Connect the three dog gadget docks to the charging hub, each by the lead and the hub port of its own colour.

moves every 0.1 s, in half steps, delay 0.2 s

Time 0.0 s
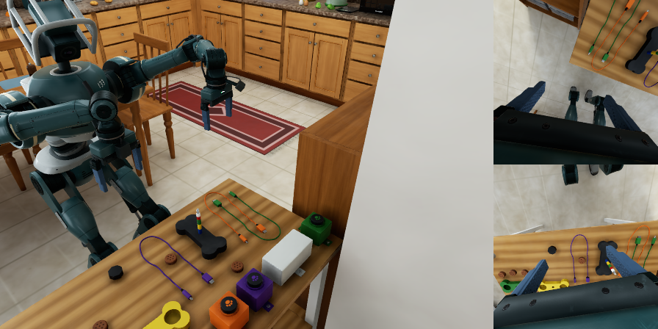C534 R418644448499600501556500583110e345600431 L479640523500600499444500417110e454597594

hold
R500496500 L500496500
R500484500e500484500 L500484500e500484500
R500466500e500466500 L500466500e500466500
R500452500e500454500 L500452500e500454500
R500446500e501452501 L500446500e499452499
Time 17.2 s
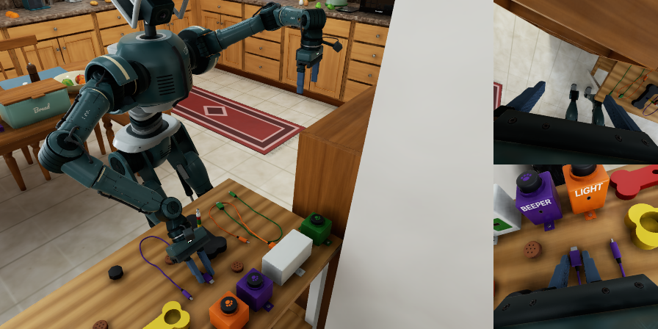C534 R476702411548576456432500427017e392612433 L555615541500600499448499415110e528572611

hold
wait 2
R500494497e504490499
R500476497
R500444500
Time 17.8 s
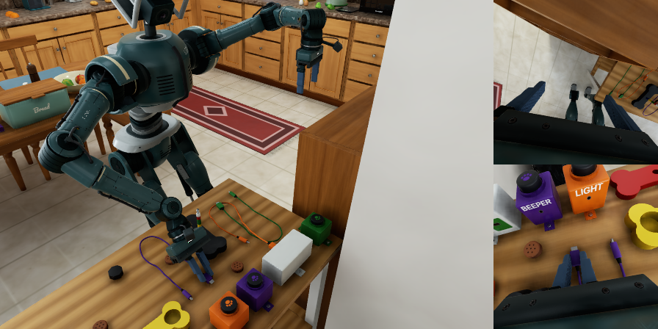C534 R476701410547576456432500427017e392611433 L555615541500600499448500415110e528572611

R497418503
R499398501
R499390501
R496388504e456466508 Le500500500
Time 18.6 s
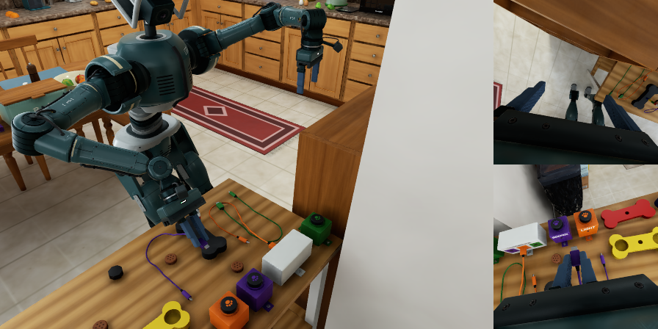C534 R474659411547576456432500427017e376599435 L555615541500600499448499415110e528572611

R486390509
R480390512
R475392514
R464400520500498500500
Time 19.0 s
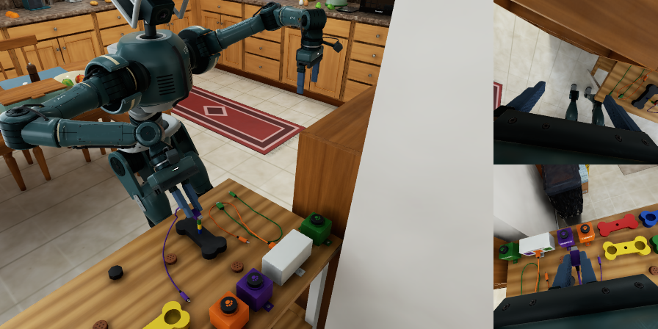C534 R470635413547576456432500427017e370597437 L555615541500600499448499415110e528572611

R452408529
R450428549
R460448570
R500472583
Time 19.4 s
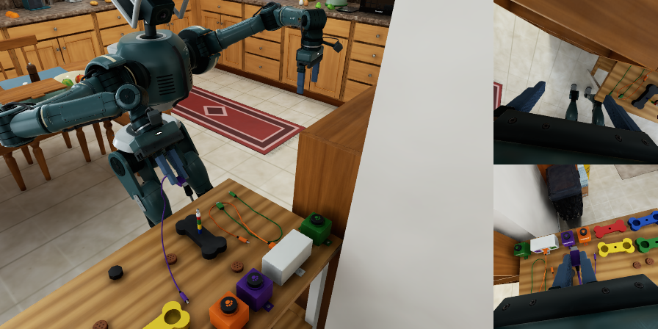C534 R461617422548576457433500426017e364598440 L555615541500600499448499415110e528572611

R542490589e558456481
R575504584e586438475
R584508574
R589518569
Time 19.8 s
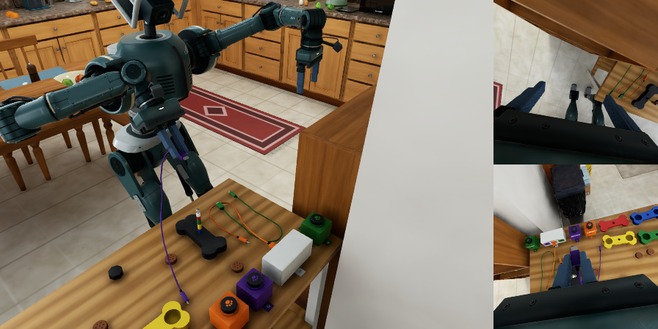C534 R468615437548576456433500426017e373590437 L555615541500600499448500415110e528572610

R590526562
R590540554500498500500
R588552547e606480506
R583566536e598496509
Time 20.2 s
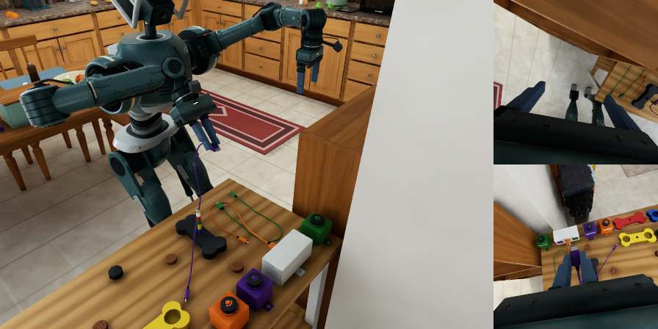C534 R487620451547577457433499426017e397581435 L555615541500600499448500415110e528572610

R575576523e586512509
R567590509501498499500e569528506
R559596499
R551600491
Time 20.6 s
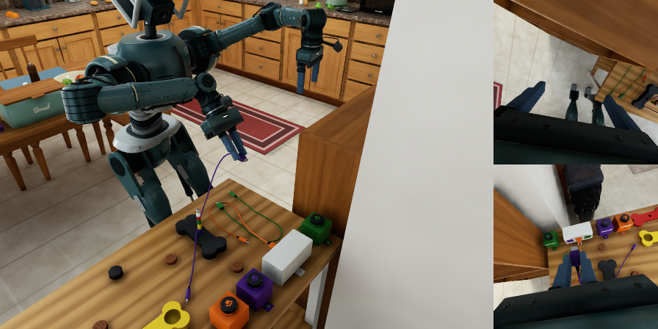C534 R505639456548577457433500425017e416582437 L555615541500600499448500415110e528572610

R544604484
R539606480e538550507
R536606480e540550511
R536604480e540552514
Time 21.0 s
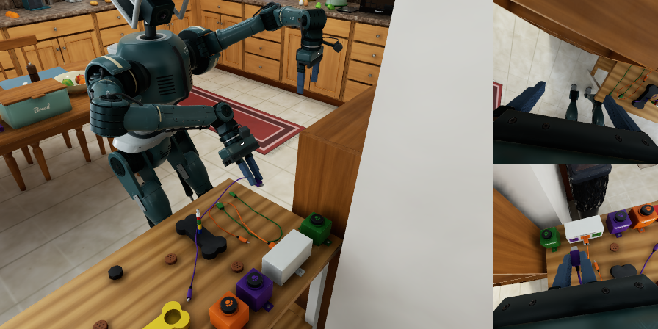C534 R513658454548577458433500425017e426593439 L555615541500600499448500415110e528572610

R534606480e536558515 Le500498500
R528602480e531556517
R522596483
R520578480
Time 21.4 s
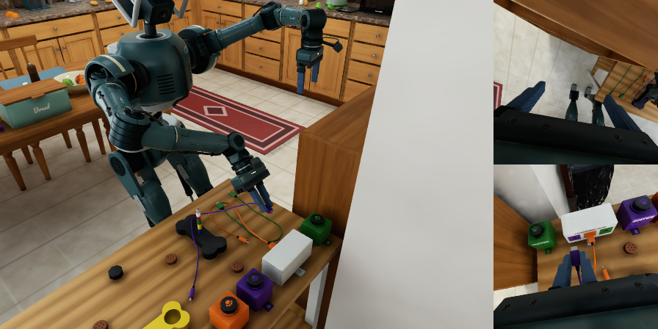C534 R520680451548577458434500425017e434604442 L555615541500600499448500415110e528571611

R520560480
R521536478
R521518481
R514506486
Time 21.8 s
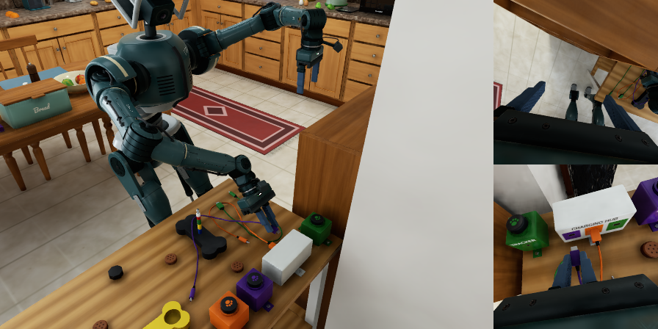C534 R525694447548577457434500425017e438613445 L555615541500600499448500415110e528572610

R506502494
hold
hold
R508500491500498500500
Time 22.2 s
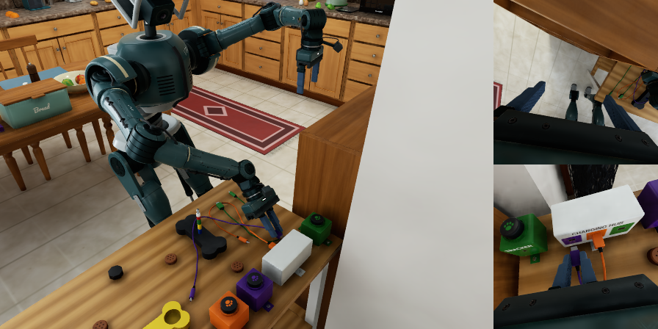C534 R526694445548577458434500425017e439613446 L555615541500600499448500415110e528572610

R517502486
R517502486
R513500490
R510500490
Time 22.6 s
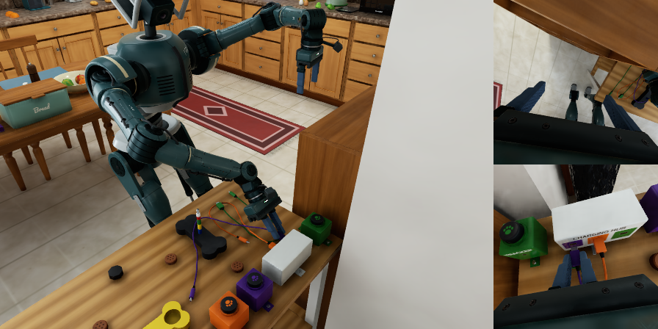C534 R529694443549577458434500425017e440614447 L555615541500600499448499415110e528572610

R513502487e510496507
R521502478
R528502474
R528502471
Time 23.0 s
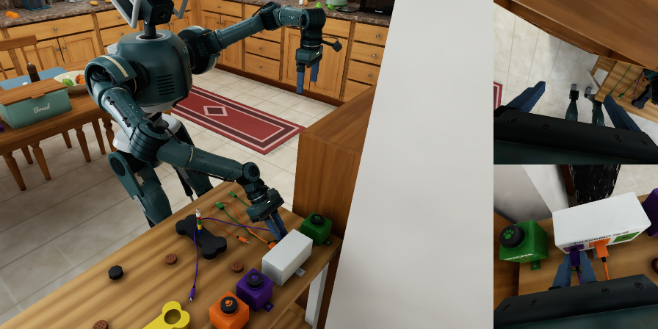C534 R530694442548577459434500425017e442613448 L554614541500600499448499415110e528571611

R524502476
hold
hold
R513502484
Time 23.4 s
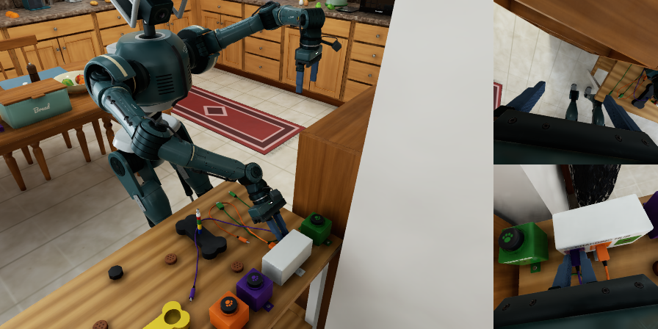C534 R531694442547578459434500425017e443613449 L554614541501600499448499415110e528571611

R503502494
R500502497
R499502499497500497515
hold
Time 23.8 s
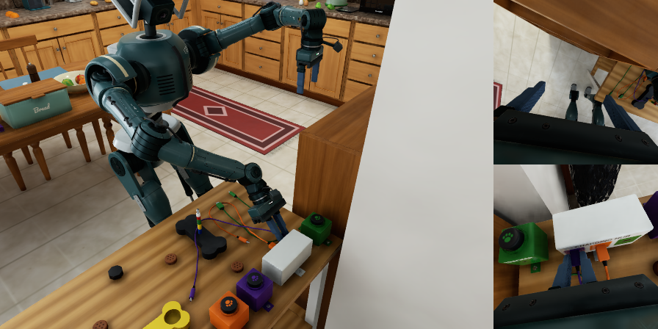C534 R531695442548577458434500425017e442613448 L555615541500600499448499415110e528571611

hold
R500500500
R500498500
R497488503
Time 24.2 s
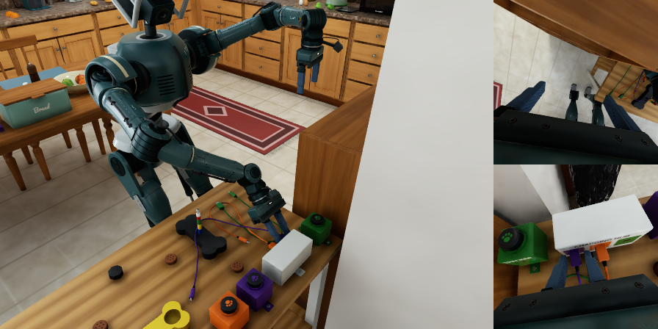C534 R531695441548577458434500425032e442614448 L555615541500600499448499415110e528571611

R490474504
R477454509504498504500
R462442513509496508495e466448472
R438448515512492514500
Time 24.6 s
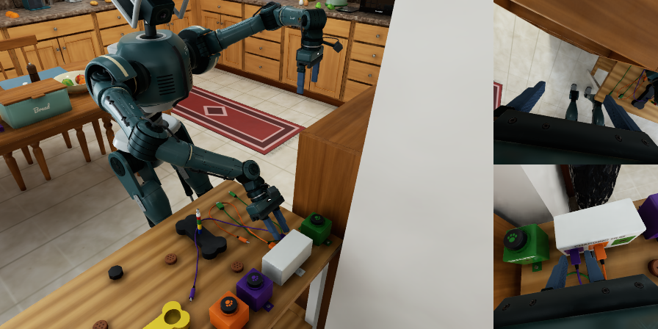C534 R528688443547578460435500424032e439610445 L555615541500600499448499415110e528571611

R417466517514490520500
R407492515517490522500
R407512513519490524500
R421530510514492520500e457494484 Le500500500
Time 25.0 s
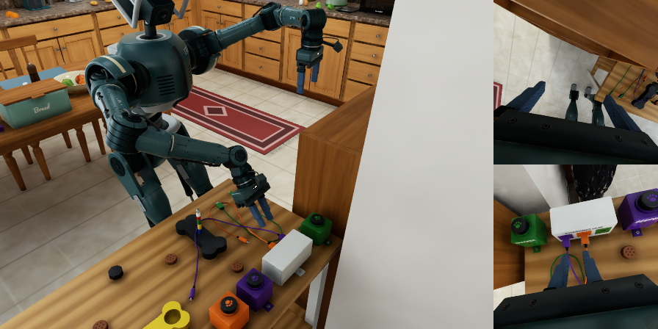C534 R510682446539588471440500420027e427601438 L555615541500600499448499415110e528571610

R439538508510494515500
R460538506506496508500
R475532503503498506500
R489522500
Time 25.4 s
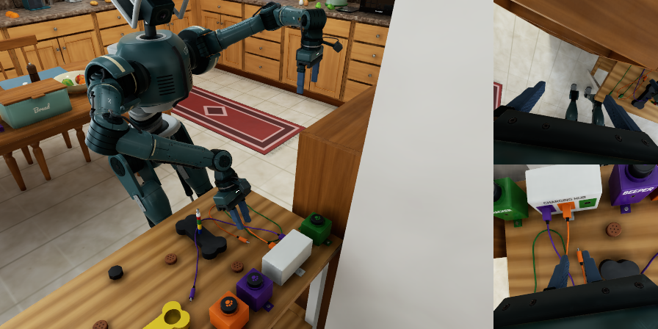C534 R500688447532592478443500418027e420602436 L555615541500600499448499415110e528571611

R497510500
R500504500
hold
R500500500
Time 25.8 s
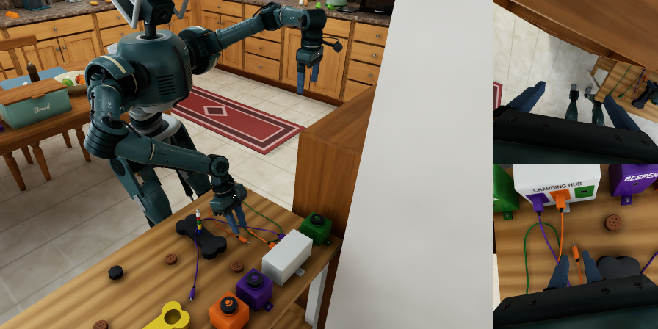C534 R498691447531593479444500417027e420603436 L555615541500600499448499415110e528571611

hold
R500500500
R504508499
R507520498
R510534498
R508542497
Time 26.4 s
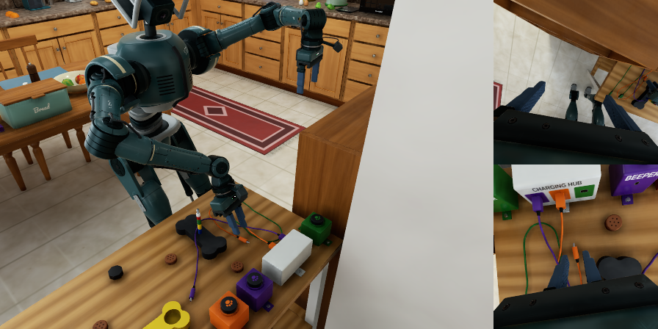C534 R499693447531593479444500417027e421604436 L555615541500600499448499415110e528571611

R504540499
R501532499
R500522500
R500512500
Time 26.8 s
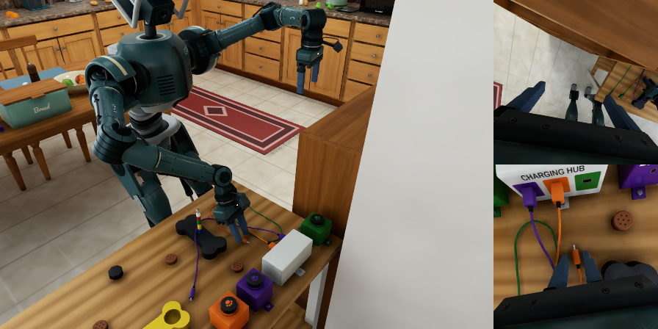C534 R500702447531593479444500417027e423609437 L555615541500600499448500415110e528571611

hold
R500504500500502500500
R500504500500502500473
hold
hold
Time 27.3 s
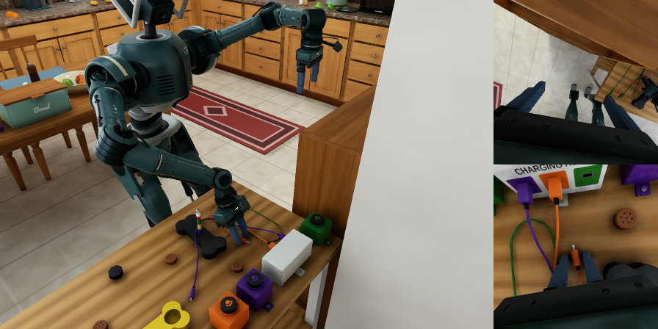C534 R500702447531593479443500418027e424610437 L555615541500600499448499415110e528571610

hold
hold
hold
hold
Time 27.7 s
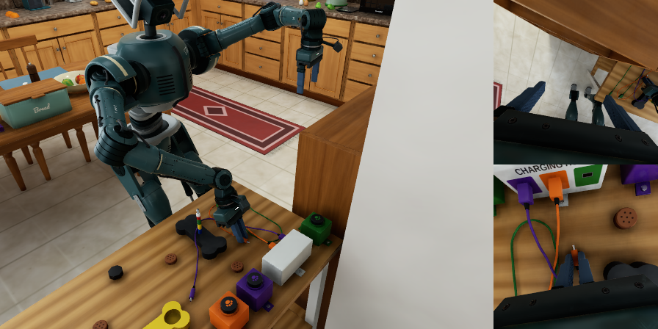C534 R500702447531593479443500418010e424610438 L555615541500600499448499415110e528571611

hold
R499490499e499490499
R497474497e496478496
R500444494
R497422489500502500500
R493408473
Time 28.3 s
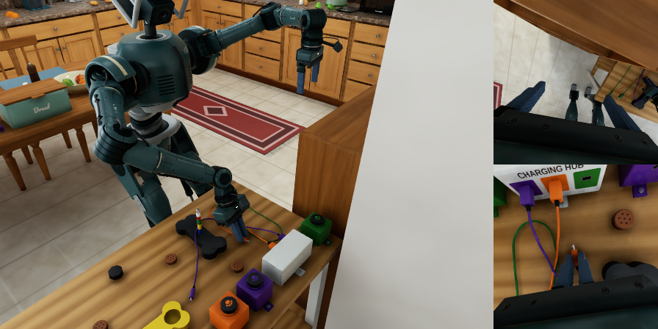C534 R500699447531593478443500418010e422606437 L555615541500600499448500415110e528572610

R487410456500504500500
R481436431501504501500e452464489
R473464410501506501500
R465488399500506500500
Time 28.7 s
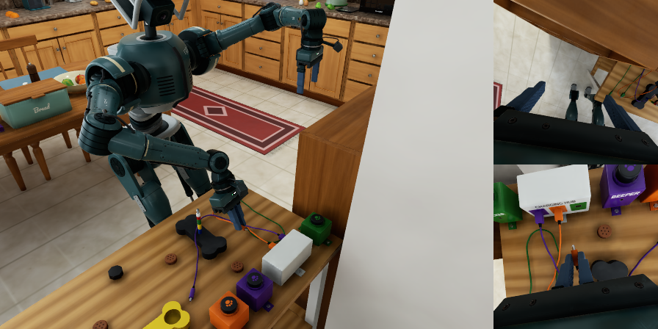C534 R498680440531593478441500419010e413598434 L555615541500600499448499415110e528572610

R456500399499506499500
R449504403499506499500
R442506407
R437512413500504500500e450502499
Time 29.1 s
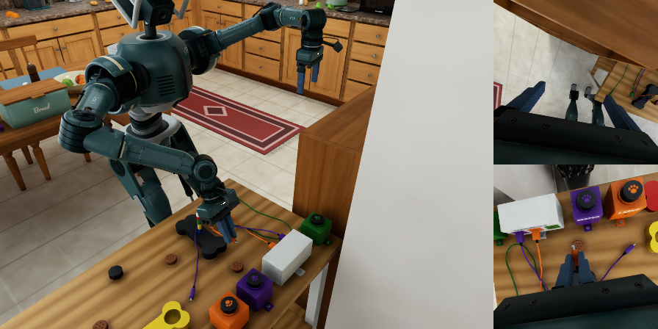C534 R490678419530593477438500422010e403598433 L555615541500600499448499415110e528572610

R437522419500504500500
R448540433499504501500
R465560450499504501500
R492564465
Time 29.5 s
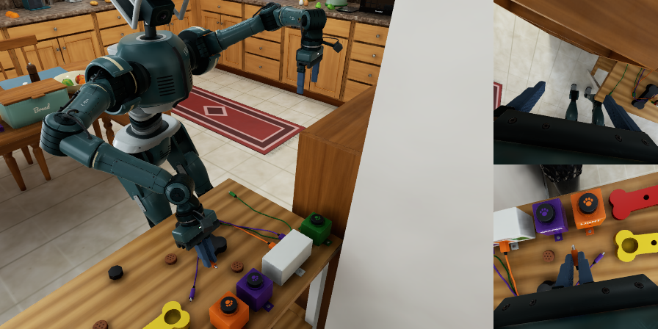C534 R476683399529593476436500424010e394600432 L555615541500600499448499415110e528572610

R514554474
R524534481
R521516484
R514504488
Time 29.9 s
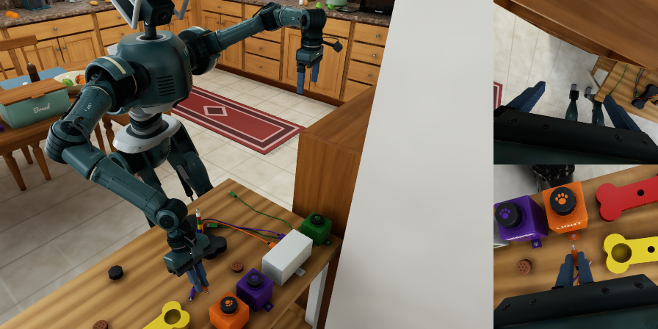C534 R476694394528593475435500424010e401606432 L555615541500600499448499415110e528572610

R506502494
hold
hold
hold
